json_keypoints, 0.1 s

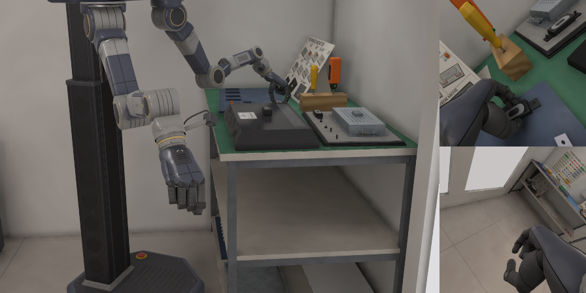R 532 -634 78, 0 0 -100, 73 -69 0, 4, tips 18 33 106, 18 61 108, 7 43 74, -10 40 66, -22 39 60. L 381 669 25, 1 0 -100, -94 -35 -1, 23, tips 15 -27 124, 24 -64 125, 7 -65 125, -10 -40 60, -21 -39 54. Base. Camera 936 -1522 525, -34 89 -30, 93 35 -1
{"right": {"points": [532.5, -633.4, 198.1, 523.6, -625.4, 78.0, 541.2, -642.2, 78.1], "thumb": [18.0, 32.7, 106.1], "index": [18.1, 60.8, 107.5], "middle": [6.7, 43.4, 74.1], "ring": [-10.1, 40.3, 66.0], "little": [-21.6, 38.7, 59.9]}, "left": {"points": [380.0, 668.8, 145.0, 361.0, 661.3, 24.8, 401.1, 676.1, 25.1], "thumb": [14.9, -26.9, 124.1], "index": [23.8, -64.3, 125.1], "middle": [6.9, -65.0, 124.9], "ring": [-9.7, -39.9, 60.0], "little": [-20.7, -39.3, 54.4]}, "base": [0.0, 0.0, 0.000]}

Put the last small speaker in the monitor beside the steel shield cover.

{"right": {"points": [532.4, -633.3, 198.1, 523.5, -625.3, 78.1, 541.3, -642.2, 78.1], "index": [18.0, 60.7, 107.5], "middle": [6.6, 43.5, 74.3], "ring": [-10.2, 40.4, 65.8], "little": [-21.3, 38.7, 59.9]}, "left": {"points": [380.6, 668.7, 156.3, 368.5, 663.8, 36.2, 394.6, 673.5, 36.4], "thumb": [16.9, -46.9, 118.1], "index": [22.6, -53.9, 121.4], "middle": [6.3, -55.6, 121.2], "ring": [-10.4, -40.0, 58.6], "little": [-20.4, -39.3, 53.1]}, "base": [0.1, 0.0, 0.000]}
